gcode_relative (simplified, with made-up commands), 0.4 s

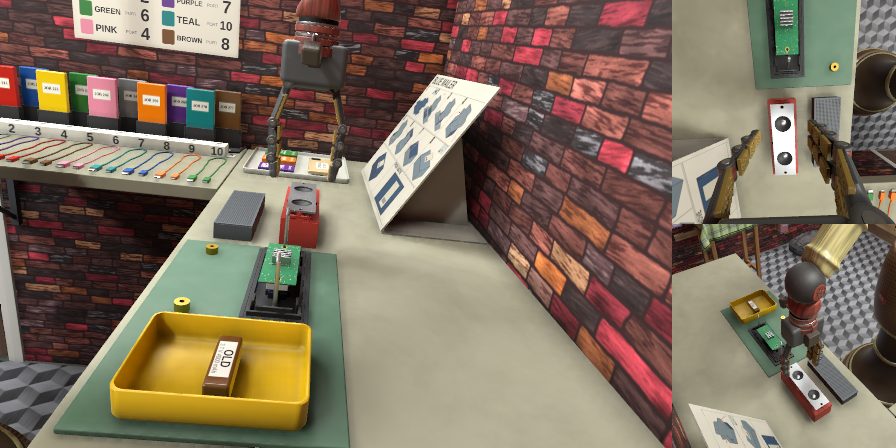R 625 321 116, 0 0 -100, -94 -35 0, 75. Camera 884 -328 286, -27 90 -35, 94 33 12

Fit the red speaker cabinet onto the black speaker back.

G91 G1 X-7.8 Y26.2 Z-18.3
